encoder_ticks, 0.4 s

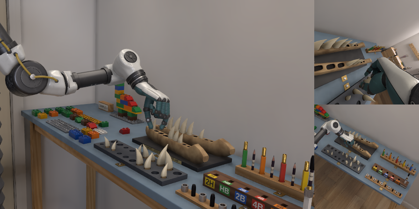R joints 22 15 74 -26 -82 53, 490 -459 911, -15 -16 -98, 50 -86 7, 10, tips 15 29 125, 15 64 126, 6 44 74, -10 40 65, -22 39 59. Torso joints 448. Base. Camera -250 -1221 1195, 68 70 -20, 72 -69 4
2298,2217,2892,1753,1118,2649,10,15,29,125,15,64,126,6,44,74,-10,40,65,-22,39,59,448,0,0,2048

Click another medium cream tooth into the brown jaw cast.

2324,2206,2778,1719,996,2907,10,15,29,124,15,63,125,6,44,74,-10,40,66,-21,39,60,448,0,0,2048
